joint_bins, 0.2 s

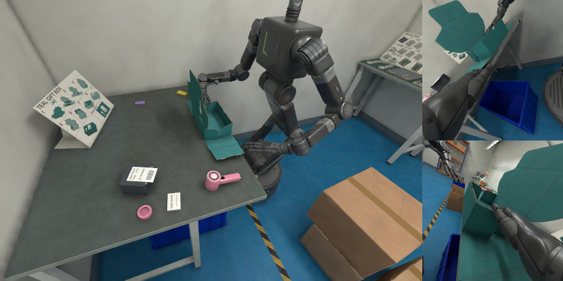R joints 4 17 -1 87 79 -75 -71, 384 -145 819, 3 45 -89, 40 81 42, 30, tips 57 104 73, 27 143 97, 5 153 102, -14 151 89, -47 121 85. L joints -37 23 25 104 88 -63 -85, 210 331 783, 18 -21 -96, -64 72 -27, 27, tips 56 -104 74, 26 -139 103, 4 -154 102, -17 -145 97, -39 -123 86. Torso joints 391. Base. Camera 735 919 1569, -25 -69 -68, -94 33 2

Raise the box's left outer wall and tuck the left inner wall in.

128 128 128 128 128 128 128 80 128 128 128 128 128 128 128 128 128 128 128 128 128 128 128 140 125 122 110 134 130 114 75 128 128 128 128 126 126 128 128 128 128 128 128 127 128 129 128 128 128 128
